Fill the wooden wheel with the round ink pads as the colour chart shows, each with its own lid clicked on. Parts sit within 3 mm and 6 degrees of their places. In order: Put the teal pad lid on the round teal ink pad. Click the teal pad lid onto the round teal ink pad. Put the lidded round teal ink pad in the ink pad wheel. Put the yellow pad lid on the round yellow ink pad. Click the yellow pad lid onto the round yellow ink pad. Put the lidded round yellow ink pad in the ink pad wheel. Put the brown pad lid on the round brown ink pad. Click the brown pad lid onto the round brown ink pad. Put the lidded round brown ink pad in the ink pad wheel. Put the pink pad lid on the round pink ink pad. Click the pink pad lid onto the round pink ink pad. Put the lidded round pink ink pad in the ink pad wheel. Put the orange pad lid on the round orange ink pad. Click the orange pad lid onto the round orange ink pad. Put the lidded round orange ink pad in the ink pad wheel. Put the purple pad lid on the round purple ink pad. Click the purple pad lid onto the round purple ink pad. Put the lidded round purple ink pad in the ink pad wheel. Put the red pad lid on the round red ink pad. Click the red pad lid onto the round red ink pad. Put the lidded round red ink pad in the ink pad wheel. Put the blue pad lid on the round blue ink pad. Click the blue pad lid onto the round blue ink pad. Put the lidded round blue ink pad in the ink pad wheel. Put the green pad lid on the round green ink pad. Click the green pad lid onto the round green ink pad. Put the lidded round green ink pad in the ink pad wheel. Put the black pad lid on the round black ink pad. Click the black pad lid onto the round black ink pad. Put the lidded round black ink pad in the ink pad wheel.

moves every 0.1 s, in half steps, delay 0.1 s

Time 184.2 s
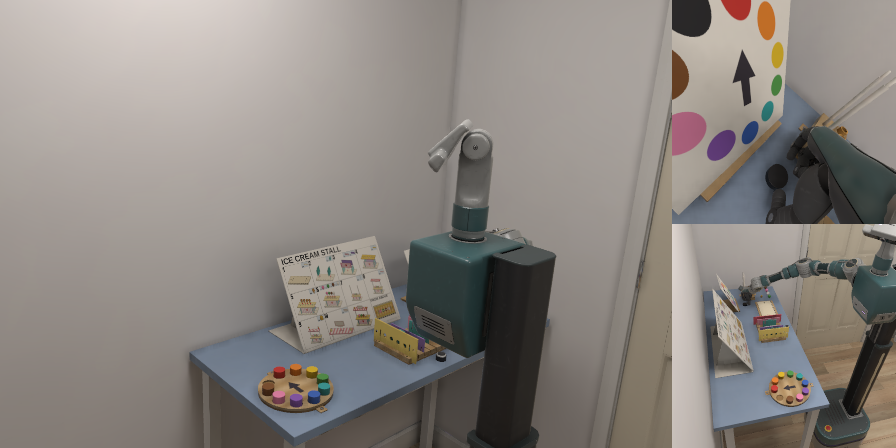C516 R614722763491599507555499584026t516518607i516575608m507543574r490540566l479539560e634640668

R500520497
R501512496t501506500i501494500
R500506497t501511500i501489500
Rt501511500i501488500
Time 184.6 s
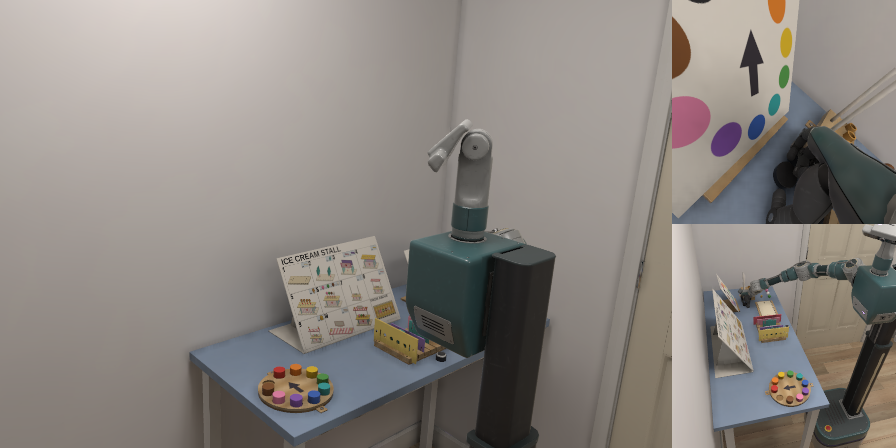C516 R613726764491599507555499584022t517521606i517572608m507543574r490540566l479539560e631642668

Ri502489500
Rt499497500i500499499
R499506494t500500498i501496497m500500498r500500498l500500498
R498498493t500504498i501494496m500500497r500500497l501500497
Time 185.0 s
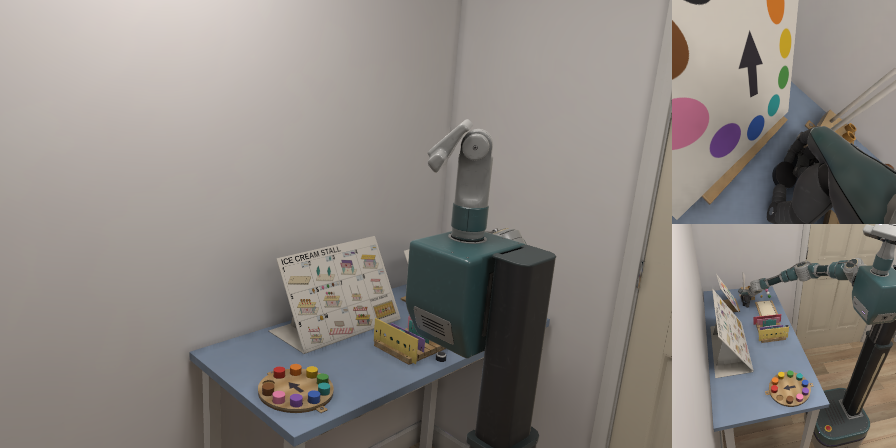C516 R614726764491599507555499584017t517523606i517567608m507543574r490540566l479539559e631642668

R498484493t500505499m500500497
R499462492500502500500t500507499i501492498m500500497r500500497l501501497
R498438490500504500500m500500497r500500497e527464502
R490420478500506500500i502491497m500500497l500500498
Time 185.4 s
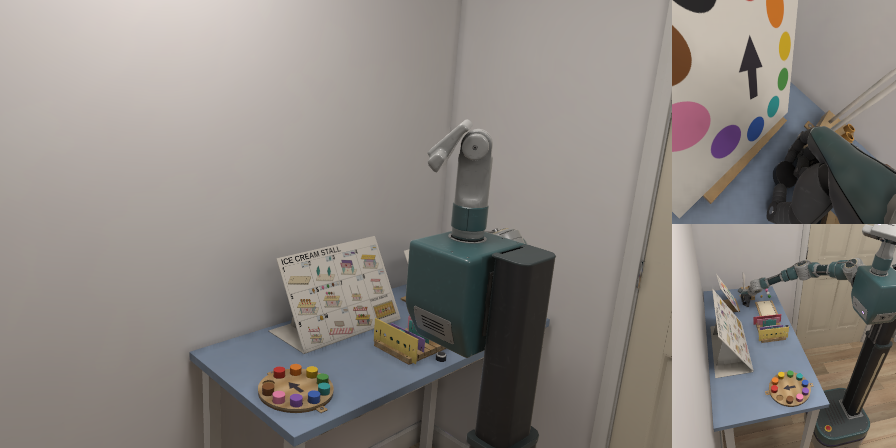C516 R613721764491599507556499583016t517524607i517567608m507543570r490540562l479540556e636638668

R481406463500508500500m500500497r500500497l500500498
R472410443500508500500
R462426424500510500500m500500497r500501497l500501498
R452450408500510500500
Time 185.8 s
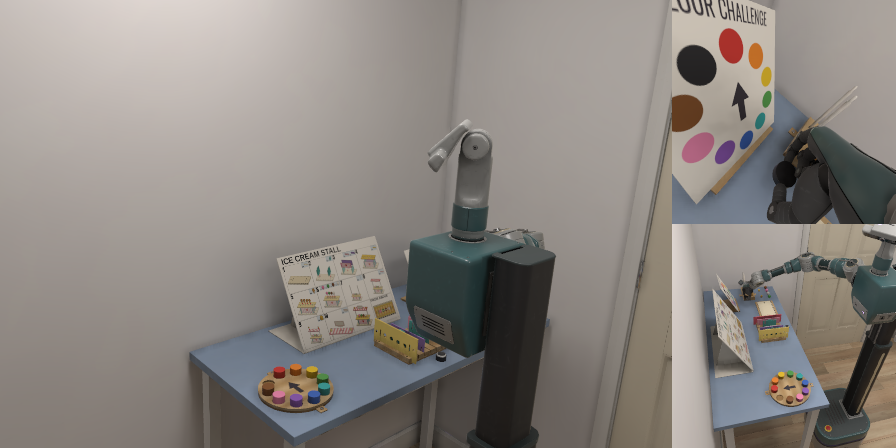C516 R610706758491599508560499580016t517524607i518567609m507543567r491540559l479540554e644630666

R447472401500510500500
R447488396498508499500m500501498r499501498l500501499
R449496392497508500500
R456500390497510500500e509494495
